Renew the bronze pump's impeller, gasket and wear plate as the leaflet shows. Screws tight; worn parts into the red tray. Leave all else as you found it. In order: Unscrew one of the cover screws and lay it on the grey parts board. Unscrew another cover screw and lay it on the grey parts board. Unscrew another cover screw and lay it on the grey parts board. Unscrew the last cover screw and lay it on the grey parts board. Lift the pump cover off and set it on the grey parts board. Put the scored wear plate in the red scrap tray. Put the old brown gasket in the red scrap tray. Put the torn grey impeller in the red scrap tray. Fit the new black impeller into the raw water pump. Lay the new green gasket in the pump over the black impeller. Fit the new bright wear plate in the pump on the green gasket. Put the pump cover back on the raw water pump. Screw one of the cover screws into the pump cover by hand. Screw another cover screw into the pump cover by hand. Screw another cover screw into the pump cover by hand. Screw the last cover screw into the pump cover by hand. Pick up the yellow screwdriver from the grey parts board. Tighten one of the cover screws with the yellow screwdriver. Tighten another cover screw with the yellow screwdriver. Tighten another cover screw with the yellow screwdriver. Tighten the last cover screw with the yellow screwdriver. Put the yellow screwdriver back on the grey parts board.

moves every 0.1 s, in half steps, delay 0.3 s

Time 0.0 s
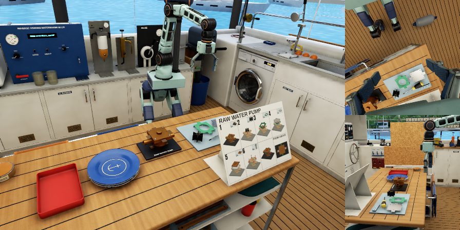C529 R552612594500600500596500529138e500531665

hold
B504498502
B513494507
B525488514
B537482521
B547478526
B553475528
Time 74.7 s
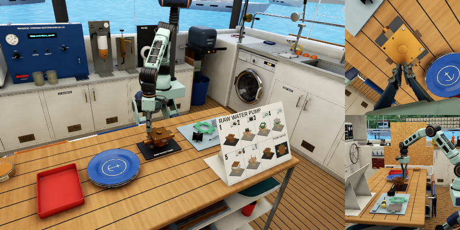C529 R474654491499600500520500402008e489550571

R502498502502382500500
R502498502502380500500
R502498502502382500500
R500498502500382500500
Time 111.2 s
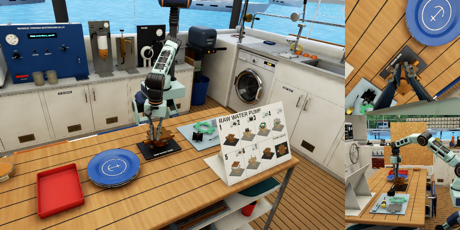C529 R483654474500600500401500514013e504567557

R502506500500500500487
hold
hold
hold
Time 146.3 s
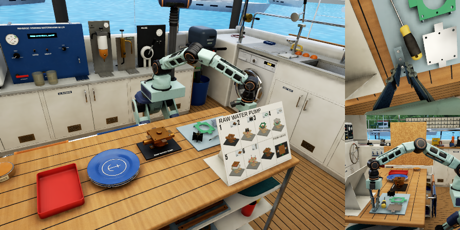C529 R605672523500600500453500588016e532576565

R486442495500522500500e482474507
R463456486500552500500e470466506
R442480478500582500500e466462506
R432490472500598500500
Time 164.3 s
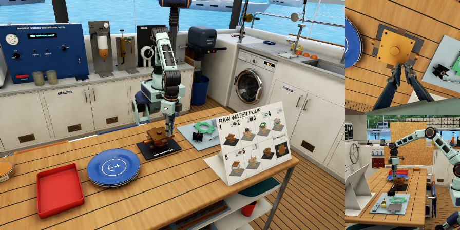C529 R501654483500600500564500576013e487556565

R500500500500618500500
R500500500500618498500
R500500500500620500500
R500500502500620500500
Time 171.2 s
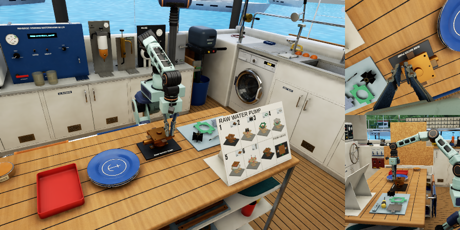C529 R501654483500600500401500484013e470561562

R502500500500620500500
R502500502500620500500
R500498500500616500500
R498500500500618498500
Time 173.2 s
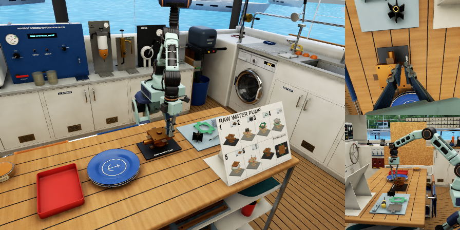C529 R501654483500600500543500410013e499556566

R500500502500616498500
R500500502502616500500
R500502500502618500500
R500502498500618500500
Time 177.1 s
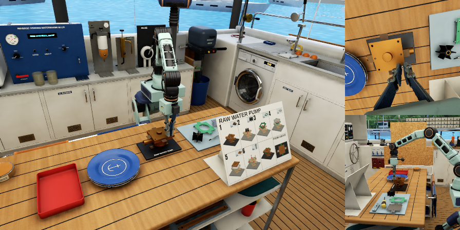C529 R501654483500600500569500572008e487556565

R500498500500382500500
R500498500500380500500
R500498498498382500500
R500498498498382500500
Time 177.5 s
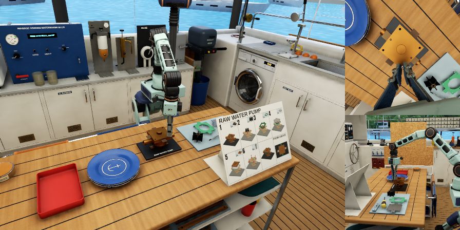C529 R501654483499600500487500599008e481557564

R500498498500382500500
R498498498500382500500
R498498498500384500500
R498498498498388500500e462518494
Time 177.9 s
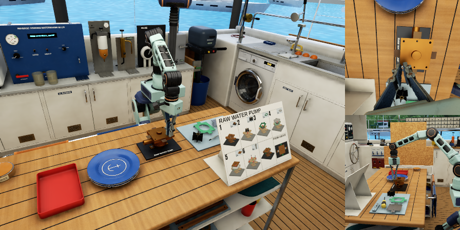C529 R501654483499600500414499552008e475559563

R500498498498430500500
R500498498500476498500
hold
hold
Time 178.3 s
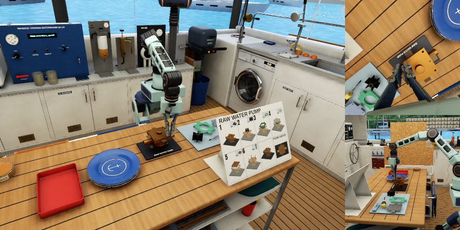C529 R501654483499600500404499473008e469562561

R500498498498500500510
R500498498498500500505
R500498498500502500500
hold
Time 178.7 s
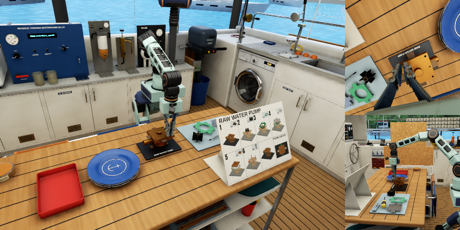C529 R501654483500600500405500469008e469562561

R500502502500510500500
R500500502500548500500
R500500500500592500500
R500500500500614500500
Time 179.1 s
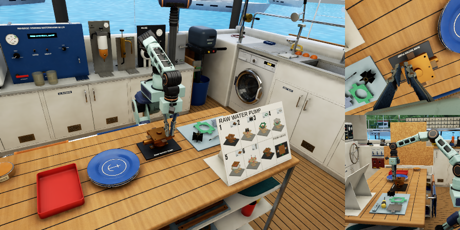C529 R501654482500600500405500470013e469562561

R500498500500618498500
R502498500500618498500
R500500500502616500500
R500500500502616500500
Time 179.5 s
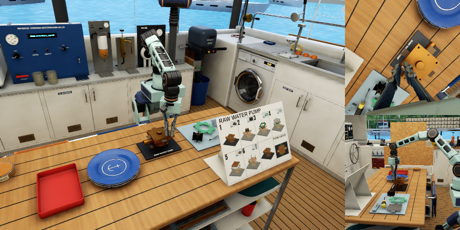C529 R501654482500600500407500536013e474559563

R500500502500616500500
R500500502500616500500
R502500500500616500500
R500500498500616500500
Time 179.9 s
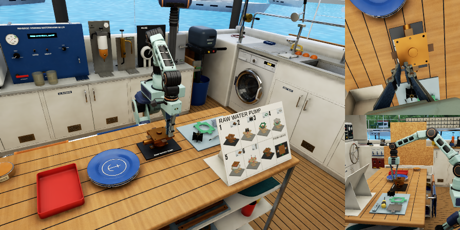C529 R501654482500600500468500595013e480557564

R500500500500616500500
R500500500500618498500
R500500500500618498500
R500500500500618500500
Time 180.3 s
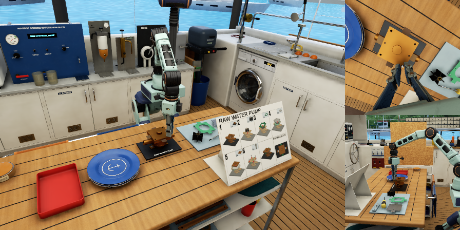C529 R501654482500600500552500585013e487556565

R500500500502618500500e520500501
R500500500500618500500
R498502500500618500500
R502500502500616498500
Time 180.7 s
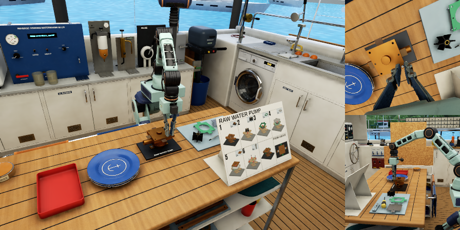C529 R501654483500600500599500515013e492556565

R500500500500616498500
R500500500500616500500
R502500500500616500500
R500500500500616500500
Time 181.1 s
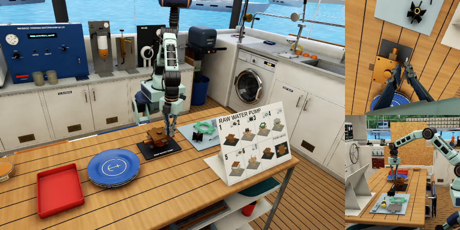C529 R501654483500600500574500433013e497556566

R498502500502616500500
R500502500502618500500
R502500500500616500500
R500500500498618500500
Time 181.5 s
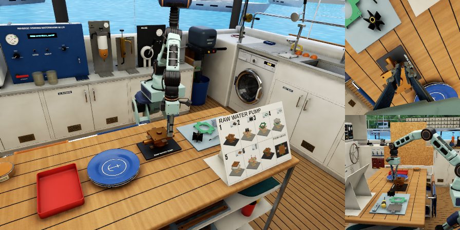C529 R501654483500600500496500400013e503557566

R500502502500616500500
R500502500500616500500
R500500500500608500500
R500500500500566500500
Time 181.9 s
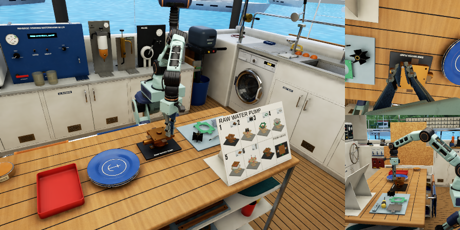C529 R501654483500600500420500440013e510559567

R500502500500524500500
hold
hold
R500500500500500500487
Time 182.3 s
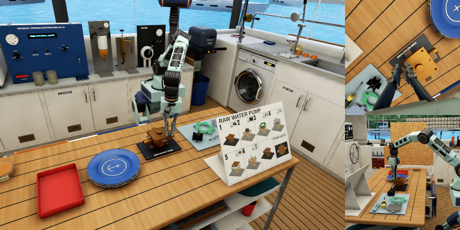C529 R501654483500600500400500498013e513560567

hold
hold
hold
hold
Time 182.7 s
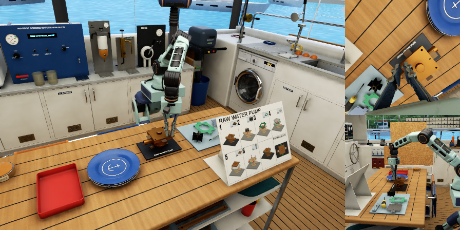C529 R501654483500600500400500499009e513560567

hold
R502498500500450500500
R500498500500402500500
R500498500500382500500
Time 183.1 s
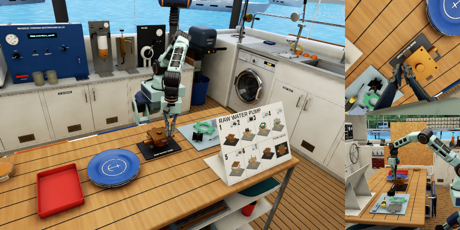C529 R501654483500600500400500499008e513560567

R500498500500382500500
R502498500500382500500
R502498500500382500500
R502498500500382500500
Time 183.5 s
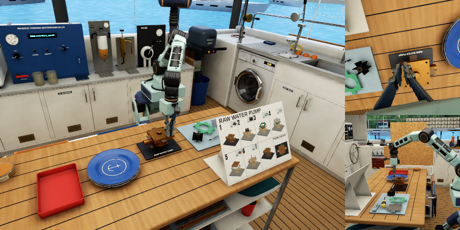C529 R501654483499600500431500428008e508558566

R502498500500384498500
R502498500500382498500
R502498500500382500500
R502496500500384500500
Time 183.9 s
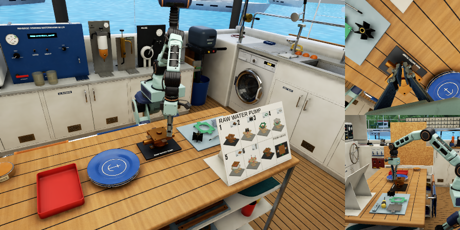C529 R501654483499600500511500401008e502556566

R500496500500384500500
R500496500500382500500
R500496500500382500500e464500496
R500496500500382500500
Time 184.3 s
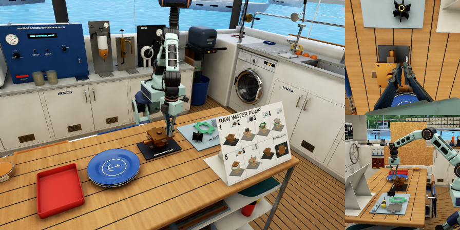C529 R501654483500600500583500445008e496556566

R500496500500382500500
R500496500500382500500
R500496500500384500500
R500496500500384500500
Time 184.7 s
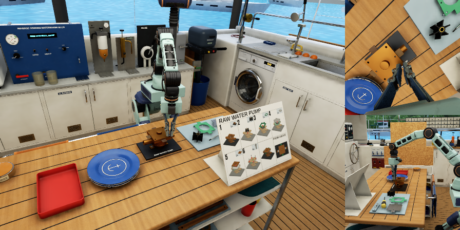C529 R501654483500600500595500530008e490556565

R500496500500384500500
R500496500500384500500
R500496500498382500500
R500496500498382500500
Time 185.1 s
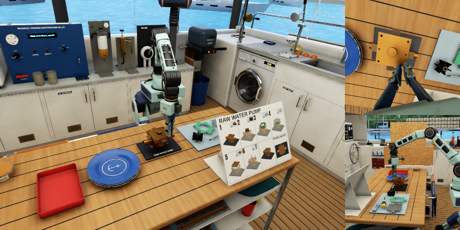C529 R501654483500600500539500592008e484557564

R500496500498384500500
R500496498500384500500
R498500500500382502500
R498502502500384502500
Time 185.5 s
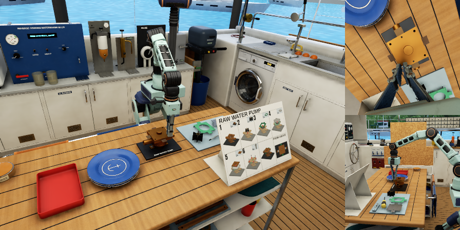C529 R501654483500600500454500589008e478558564

R500502502500384500500
R500502500500382500500
R500500500500390500500e467516492
R500496500500432500500
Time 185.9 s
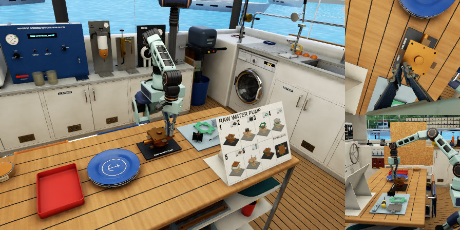C529 R501653483500600500402500521008e473560562

R498496500
R500496500500496500500
hold
R502500500
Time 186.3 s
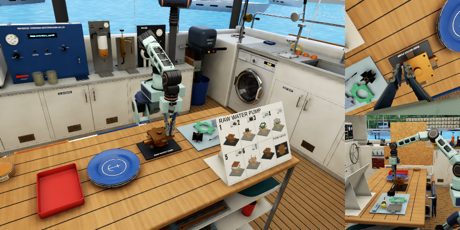C529 R501653482500600500405500469008e468562562

hold
hold
hold
R500490500
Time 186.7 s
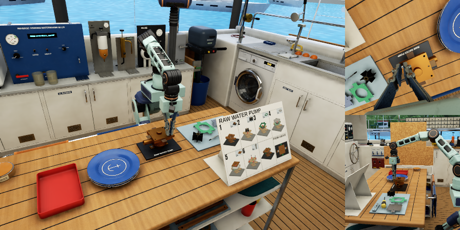C529 R501653482500600500405500469008e469562562

R500476500
R504462502500502500500
R514460507500506500500
R551476521500520500500
R586500534500532500500
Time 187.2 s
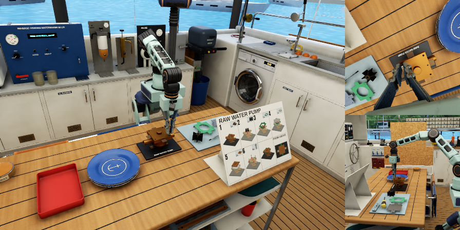C529 R501648483500600500405500469008e469560563

R609514543500538500500
R613514545502540500500
R613514547502542500500e552494501
R615514545500542500500
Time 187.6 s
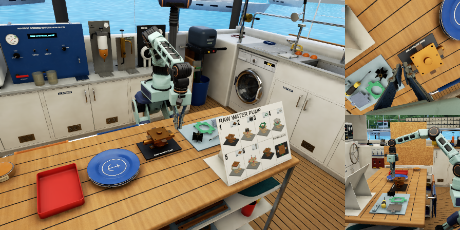C529 R517647489500600499401500490008e477556565

R615514547500542498500
R615514547500542498500
R613514545500542498500
R617516546500544498500
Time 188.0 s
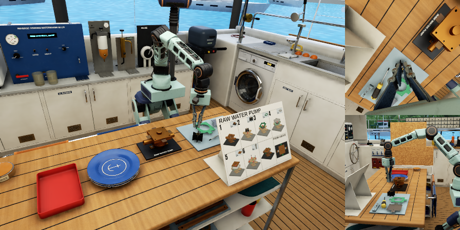C529 R542650499499600500402499521008e490555565

R615516547500544500500
R613514547500542500500
R615516547500542498500
R615514545500542498500
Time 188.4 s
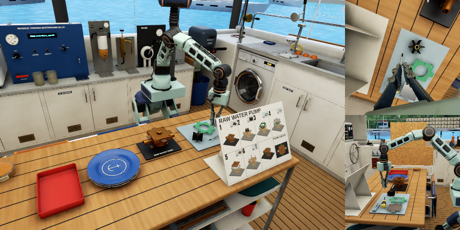C529 R567653509499600500414500551008e505558566

R615516547500542498500
R613518547500542498500
R603530541500538498500
R586544534500532500500
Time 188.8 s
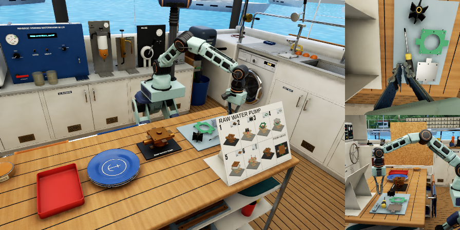C529 R592656519499600500434500575008e522564568

R551552521500520500500
R523550509500510498500
R504530500
hold
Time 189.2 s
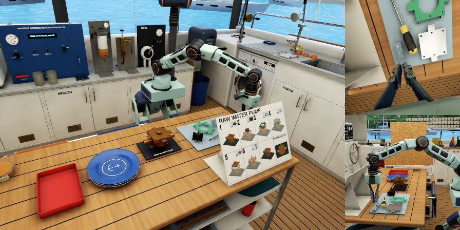C529 R610665526499600500453499588008e537574570

hold
hold
R500504498
R500506498
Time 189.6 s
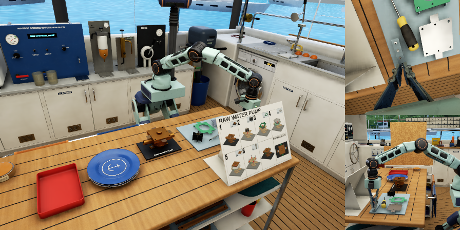C529 R610669526500600500454500589008e537575569

R500508500
R500506500
R498504500
R498504498
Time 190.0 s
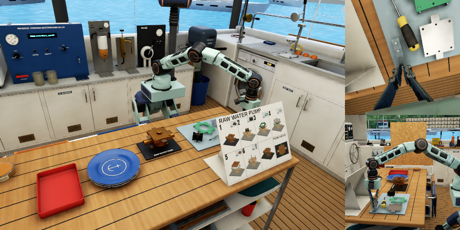C529 R610670526500600500454500589008e538576569

R498504500
R500508500
R500508500
R500510500
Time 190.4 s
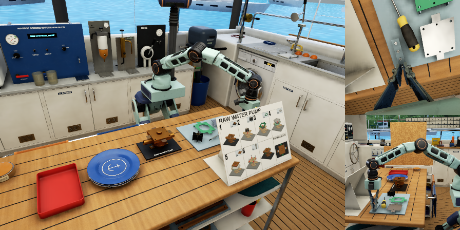C529 R610671526500600500454500589008e538576569

hold
hold
hold
R500500500500500500510
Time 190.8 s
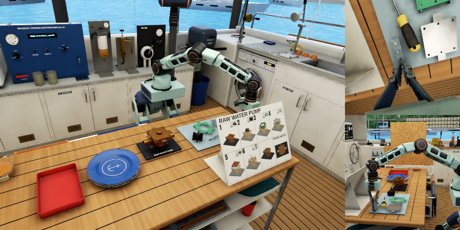C529 R610672526500600500454500589008e538576569

R500500500500500500508
hold
hold
R500490502
R500474502
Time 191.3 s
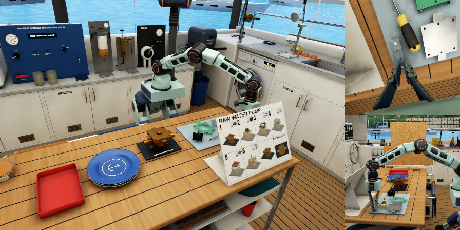C529 R610672526500600500454500589016e538576569

R500450500
R500428498
R500416500
R500412500
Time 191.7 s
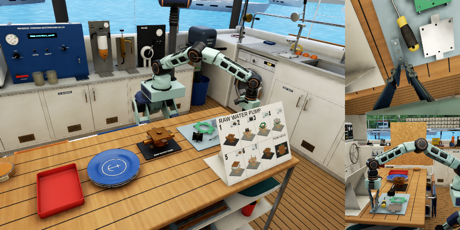C529 R610667526500600500454500589016e537574570

R500422500
R500438500
R500462502
hold
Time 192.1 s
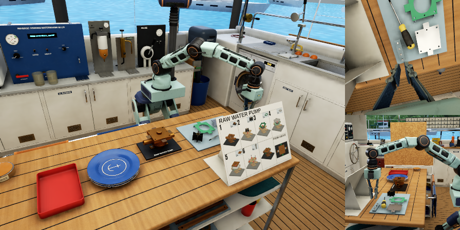C529 R610649526500600500454500589016e536569573

hold
hold
hold
hold
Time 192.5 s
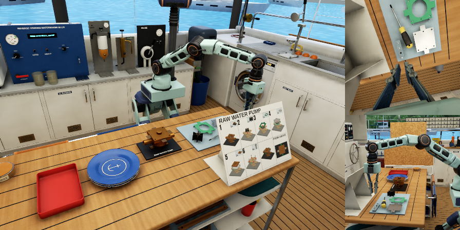C529 R610644526500600500454500589016e536569573

B500498500
B500495500
B499492500
B499489500
B499485500
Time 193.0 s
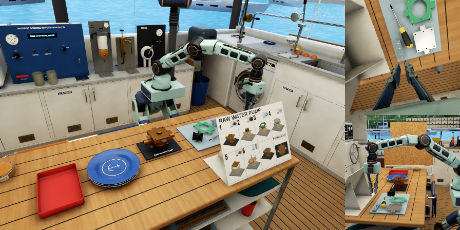C529 R609644526500600500454500589016e535569573

B499482500
B498479500
B498477500
B498474500
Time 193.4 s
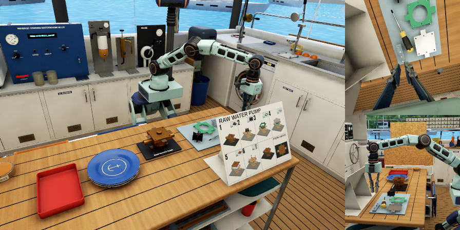C529 R604644523500600500454500589016e530569570

B498471500
B497469500
B497467500
B497466500
